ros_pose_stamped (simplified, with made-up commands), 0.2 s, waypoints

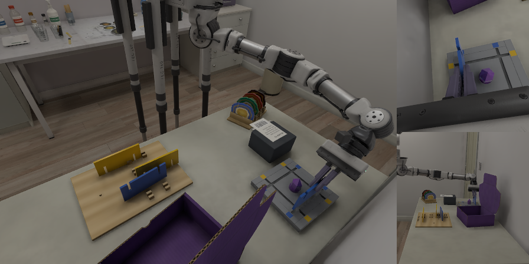R 888 -199 92, -13 -71 -69, -99 17 1, 5. Base. Camera 911 -687 587, -53 53 -66, 69 72 3
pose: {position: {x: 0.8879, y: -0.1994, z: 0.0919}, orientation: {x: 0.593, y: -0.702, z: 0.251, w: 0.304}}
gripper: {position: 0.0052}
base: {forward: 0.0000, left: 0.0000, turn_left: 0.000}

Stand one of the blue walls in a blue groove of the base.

pose: {position: {x: 0.8905, y: -0.1999, z: 0.0784}, orientation: {x: 0.593, y: -0.702, z: 0.251, w: 0.304}}
gripper: {position: 0.0000}
base: {forward: 0.0003, left: 0.0002, turn_left: 0.000}
